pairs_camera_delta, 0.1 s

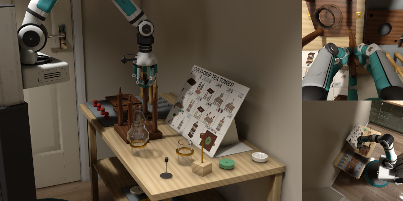R -25 -73 1868, 0 95 32, 53 -27 80, 16, tips 0 -15 144, 15 -5 145, 10 13 145, -9 13 145, -14 -5 145. Base. Camera 715, 0 -95 -31

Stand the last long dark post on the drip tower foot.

position x=-7 y=+17 z=-8 rotation rx=-0.5 ry=+0.4 rz=+0.1 grip=+3 thumb thumb_x=+0 thumb_y=+24 thumb_z=-17 index index_x=-35 index_y=+12 index_z=-30 middle middle_x=-25 middle_y=-30 middle_z=-33 ring ring_x=+23 ring_y=-30 ring_z=-32 little little_x=+36 little_y=+12 little_z=-32 | base forward=+0 left=+0 turn_left=+0.0
